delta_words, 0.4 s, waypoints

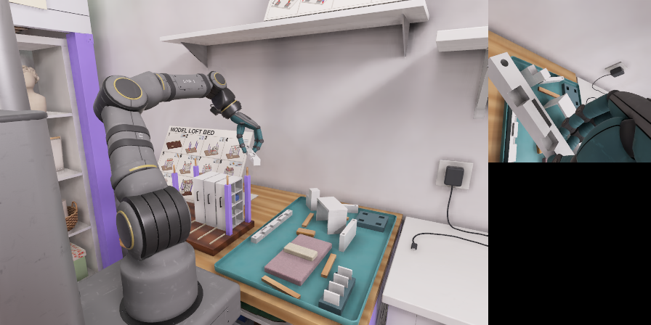R 13 193 880, 1 98 -20, 98 3 19, 15, tips 13 26 105, 20 53 106, 5 52 106. Base. Camera 438, 0 26 97, 100 2 0

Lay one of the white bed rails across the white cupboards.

R left 64 up 3 away 20 ccw 28 close 15t500505499i500498500m500496499
